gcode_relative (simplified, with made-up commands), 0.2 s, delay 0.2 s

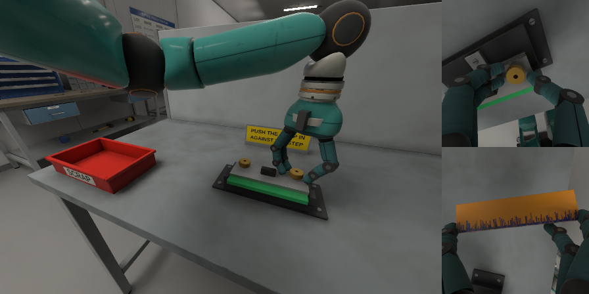R 508 -125 167, 30 -42 -86, -84 -54 -3, 126, tips 0 -88 138, 12 87 138, -12 51 150. L 477 115 74, -2 0 -100, -16 -99 0, 32, tips 0 25 145, 12 -23 147, -12 -24 147. Base. Head 41 27. Camera 177 61 267, 67 59 -46, 66 -75 0

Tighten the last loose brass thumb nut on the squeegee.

T1 G91 G1 X0.0 Y0.0 Z0.0 A0.0 B0.0 C0.0 S125.4
T2 G91 G1 X0.0 Y0.0 Z0.0 A0.0 B0.0 C0.0 S2.3
T2 M100 (thumb) 0.0 -20.6 -11.7
T2 M100 (index) 0.0 16.4 -7.1
T2 M100 (middle) 0.0 16.2 -7.0
